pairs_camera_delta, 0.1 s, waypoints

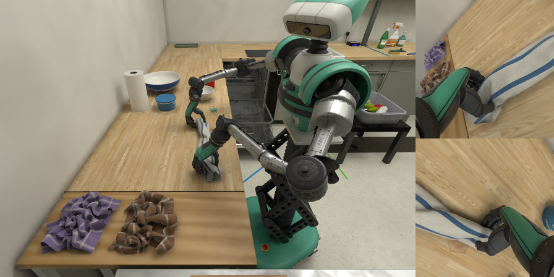R -46 -82 1198, 51 69 51, -86 44 26, 45, tips 15 16 124, 21 76 125, 4 77 125, -12 76 121, -28 79 109. L 1 116 924, 18 81 56, 98 -15 -11, 48, tips 15 -15 124, 21 -79 125, 4 -77 125, -12 -77 122, -28 -81 109. Base. Camera 1557, -1 -82 -57

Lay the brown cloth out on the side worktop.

R: position x=+0 y=-1 z=+0 rotation rx=-0.3 ry=+0.0 rz=-0.1 grip=-1 thumb thumb_x=+0 thumb_y=+1 thumb_z=+0 index index_x=+0 index_y=+2 index_z=+0 middle middle_x=+0 middle_y=+0 middle_z=+0 ring ring_x=+0 ring_y=+1 ring_z=+0 little little_x=+0 little_y=+0 little_z=+0 | L: position x=+0 y=+0 z=+0 rotation rx=+0.1 ry=-0.5 rz=+0.7 grip=+2 thumb thumb_x=+0 thumb_y=+1 thumb_z=+0 index index_x=+0 index_y=+0 index_z=+0 middle middle_x=+0 middle_y=-3 middle_z=+0 ring ring_x=+0 ring_y=-2 ring_z=+0 little little_x=+0 little_y=-1 little_z=+0 | base forward=+0 left=+0 turn_left=+0.0
